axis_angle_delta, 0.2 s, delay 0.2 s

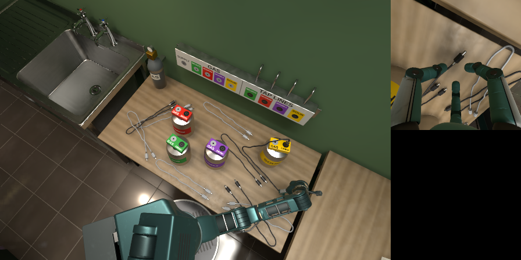R 620 14 86, 0 0 -100, -83 -56 0, 42, tips 0 -29 152, 25 14 153, -25 15 152. Base. Camera 142 -12 1293, 11 39 -91, 95 -31 -2

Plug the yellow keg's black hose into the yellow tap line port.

position: 1.6 -2.7 0.0; rotation: -0.01 -0.05 -1.00 2.6; gripper: 4.1; thumb: 0.0 -0.1 0.0; index: 0.0 0.0 0.0; middle: 0.1 0.0 0.0
base: -1.6 0.0 1.8
